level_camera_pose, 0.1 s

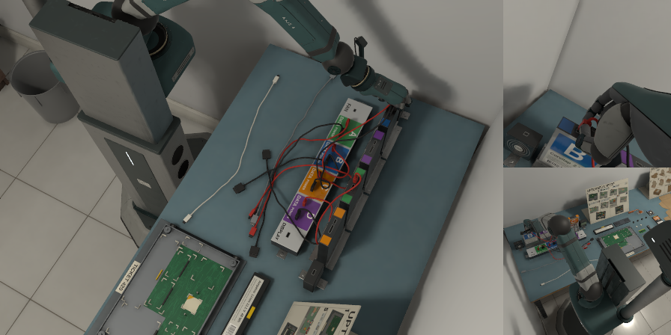R 275 1267 799, 26 96 13, 83 -15 -53, 0, tips 17 35 107, 19 53 110, 7 45 63. Base. Camera 1431, -7 89 45, 100 7 0
R569817450526596513583485447000t500500500i500500500m500500500 B500500500

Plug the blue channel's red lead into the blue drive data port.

R569816450526596513583484447000t505529479i507474474m500500501
